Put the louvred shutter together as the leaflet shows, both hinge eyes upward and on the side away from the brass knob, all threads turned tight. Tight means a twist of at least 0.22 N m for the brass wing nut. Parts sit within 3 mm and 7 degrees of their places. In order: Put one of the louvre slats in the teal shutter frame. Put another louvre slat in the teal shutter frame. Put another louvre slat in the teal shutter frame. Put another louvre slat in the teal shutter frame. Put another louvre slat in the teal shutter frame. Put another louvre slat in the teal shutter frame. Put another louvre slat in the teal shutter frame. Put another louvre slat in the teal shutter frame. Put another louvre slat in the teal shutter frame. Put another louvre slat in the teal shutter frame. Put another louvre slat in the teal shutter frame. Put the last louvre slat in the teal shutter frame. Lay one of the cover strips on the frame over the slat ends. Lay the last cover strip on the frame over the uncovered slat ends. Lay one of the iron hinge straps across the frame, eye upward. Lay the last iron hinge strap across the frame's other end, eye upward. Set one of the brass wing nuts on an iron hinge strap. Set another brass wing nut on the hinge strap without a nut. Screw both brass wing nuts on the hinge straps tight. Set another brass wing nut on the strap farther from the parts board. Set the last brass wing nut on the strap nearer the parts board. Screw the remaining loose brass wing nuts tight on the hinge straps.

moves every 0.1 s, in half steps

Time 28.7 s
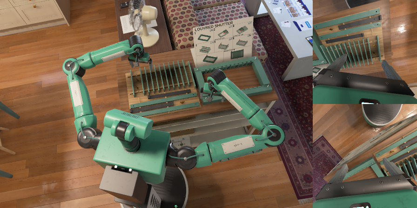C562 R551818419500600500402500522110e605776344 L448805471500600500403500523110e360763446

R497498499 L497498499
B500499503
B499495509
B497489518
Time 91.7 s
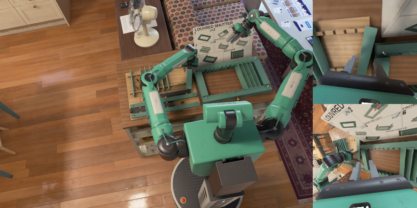C562 R587811518443582491581557513026e663768440 L524862498500600500600500490054e460789433

L497508439
L494510445
L495516459
L497522475
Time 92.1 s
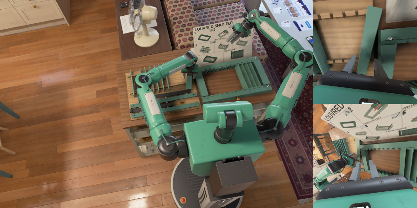C562 R587811518443582491581557513026e663768440 L524865488499600501599501490054e453789430

L498524490
L499524496
L499520496
L497516497
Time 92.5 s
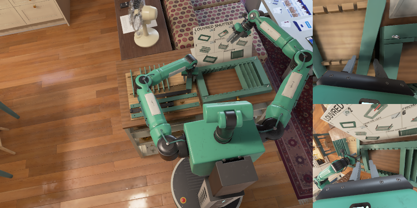C562 R587811518443582491581557513026e663768440 L524870486499600500599501490054e453792430

L497508499
hold
hold
L499498496500500500460
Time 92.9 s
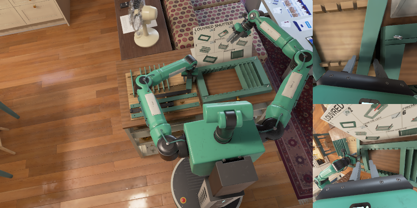C562 R587811518443582491581557513026e663768440 L524871487500600500599500490054e453793430

L499498496500500500460
L499498496500500500460
L497498499500500500490
L497498499500500500490
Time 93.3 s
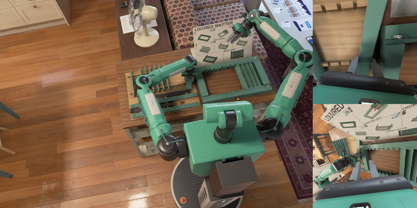C562 R587811518443582491581557513026e663768440 L524871487499600500599501490039e453793430

L499498498500500500490
hold
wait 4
L497478497e500486500
L497454497
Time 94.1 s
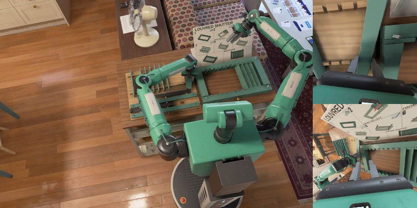C562 R587811518443582491581557513026e663768440 L524870486499600500599501490039e453792430

L499424498500500496500
L499408498501498491500
L497412499501496480500
R494498496 L497430499500492470500
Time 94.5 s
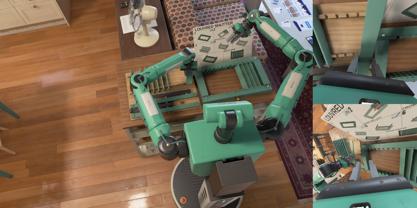C562 R587811518443582491581557513026e663768440 L524851487509600501599491492039e448784428

R479502495 L495452498499492464500
R459506492 L496466500501492463500
R430514485 L496476500501490463500
R408518483 L497480499500490461500
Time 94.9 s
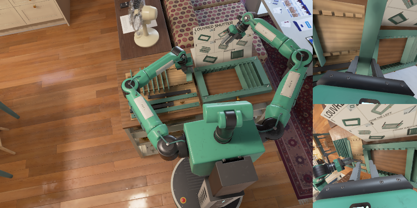C562 R579813517443582491581557513026e660768441 L523845487532595502595468497039e436788423

R395522482 L495482498500490461500
R393522482e442498528 L493482498502490461500
R395522482500498500500 L496480500502490461500
R397520481 L496480500500490461500
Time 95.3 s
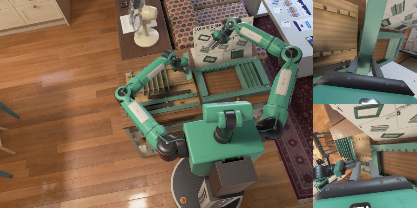C562 R554818513444582490581557514026e649768447 L522840487560580507580440504039e426796416

R397522481 L496478500500490461500
R397522481 L496480500501490463500
R404520483 L496480500502492465500
R415518483 L496482500501494470500
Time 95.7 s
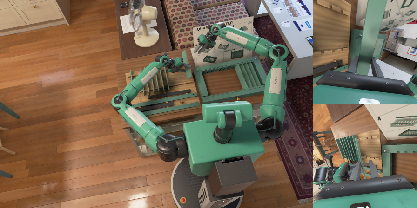C562 R535823510444582490581557514026e635769452 L521837487576564511563423508039e420806409

R438512487 L497488499501496480500
R460508491
R486502497
hold
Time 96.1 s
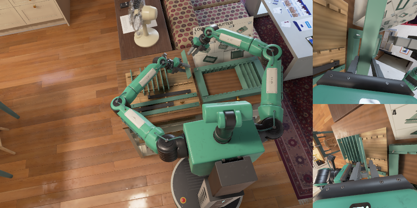C562 R525825508443582490581557514026e628770453 L521836487581557513556418509039e419809407

hold
hold
hold
hold
R501498497
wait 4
R503498497 L504498499
hold
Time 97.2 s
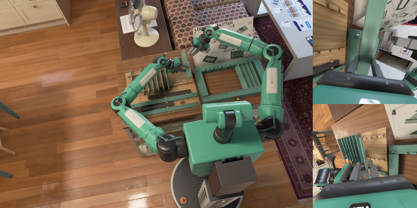C562 R525825508443582490581558514026e628770453 L521836488581557513556418509039e419809407

hold
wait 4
R490512497
R480526499499498498500
R471536498
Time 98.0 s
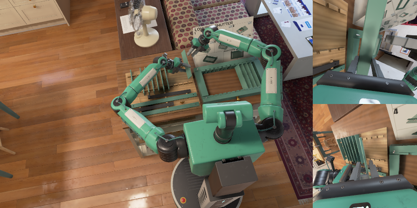C562 R524828508444582490581557514026e626772454 L521836488581557513556418509039e419809407

R470536499
R477532496
R485522495
R494510496502500499500
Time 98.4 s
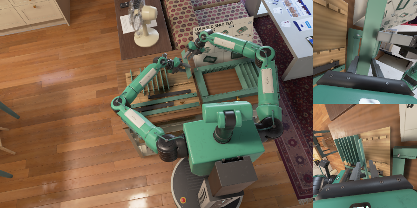C562 R518835508444582489581557514026e622776455 L521836488581557513556418509039e419809407

R499502496
hold
R502498499500500500474
hold
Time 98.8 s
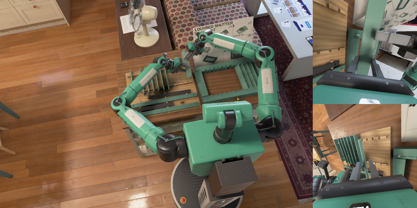C562 R518835508445583490581556515024e621776455 L521836488581557513556418509039e419809407

R501498497
Re490498502
hold
R501496497500500500500
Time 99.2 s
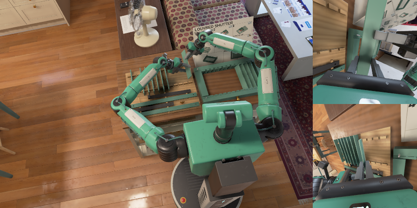C562 R518835508445583490581556514006e621775455 L521836488581557513556418509039e419809407

hold
hold
L501498497500500500513
hold
hold
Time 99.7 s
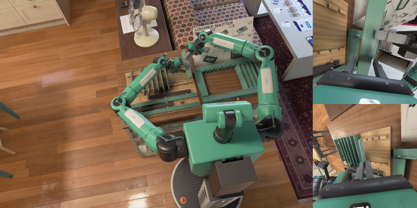C562 R518835508445583489581556514006e621775455 L521836488581557513556418509052e419809407

hold
L492492496
L476480494
L453464488499500503500
R500498496 L429450482
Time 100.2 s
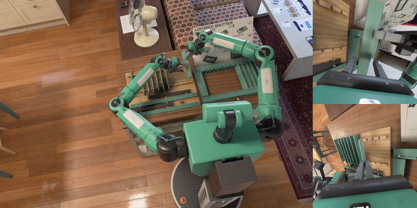C562 R518835508445583489581556514006e621775455 L516832487581557513557418509052e416807404

L413446468498500507500e453462455
L409458451497500516500
L412470435496500525500
L416480425496502529500
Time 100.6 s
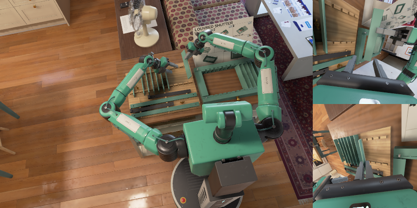C562 R518835508445583489581556514006e621775455 L497823477575565512565424511052e405799393

L417486420495502532500
L418488418493502533500
L418486418493502533500
L418486418496502534500
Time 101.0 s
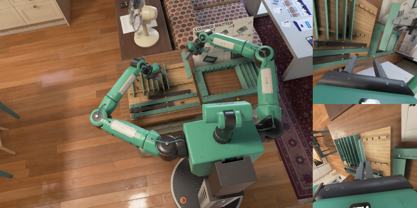C562 R518835508445583489581556514006e621775455 L479821460558581509580442513052e396791378

L416486418496502534500
L415486416494502534500
L415486416494500534500e480480435
L416484418493500533500e482482434
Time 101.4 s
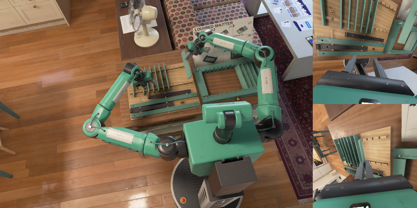C562 R518835508445583489581556514006e621775455 L460818443537593506592463514052e391787363

L415484416493502533500
L416484418494502534500
L417484420494502534500
L423482424494502530500
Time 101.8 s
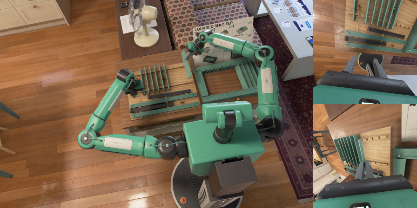C562 R518835508445583489581556514006e621775455 L442815426514599503598486514052e388785348

L436486438495500526500
L457490459496500518500
L478492476498500511500
hold
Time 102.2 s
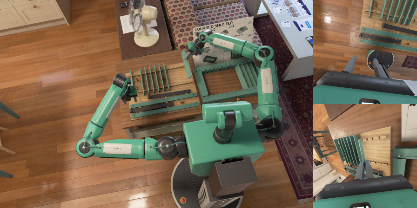C562 R518835508445583490581556514006e621775455 L432813417501600500599499515052e387786339

hold
hold
hold
L501498497
R506498498
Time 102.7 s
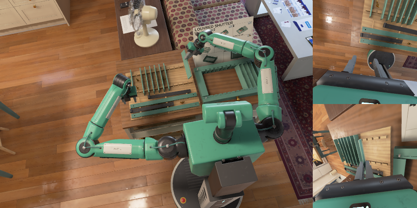C562 R518835508445583490581556514006e621775455 L431813417500600500599500514052e387786339

R511498500 B500500502
R515498501500502500500 B500501504
R517498500 B500502505
R519496499500502500500 B501502506
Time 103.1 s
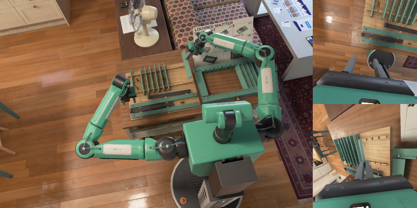C562 R518835508445583489581556514006e621774456 L431813416500600500599500515052e387786338

R526496501500504500500 B501502507
R531498503500504500500 B501502509
R535498502500504500500 B500503510
R537498501500504500500 B500503512
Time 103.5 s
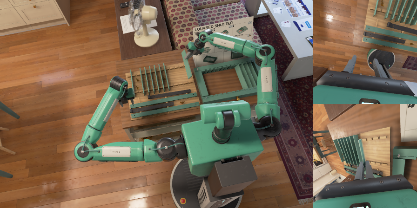C562 R518835508445583489582556514006e622774457 L428813413500600500598500518052e386786334

R541498502500506500500 B501503513
R546498504500506500500 B501504514
R549498505500506500500 B501504515
R551498504500506500500 B501504516
